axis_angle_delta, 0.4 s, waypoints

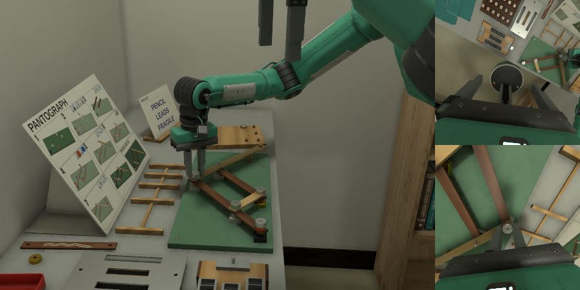R 565 -303 849, 0 -1 -100, 97 24 0, 23. L 493 74 1237, 0 0 -100, 0 -100 0, 110. Base. Camera 723 698 1361, -20 -90 -40, -98 21 0

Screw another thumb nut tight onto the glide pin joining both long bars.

right position: -0.1 0.0 -0.1; rotation: 0.00 0.00 -1.00 43.6; gripper: 1.6
left position: 0.0 0.0 0.0
base: 0.0 0.0 0.0
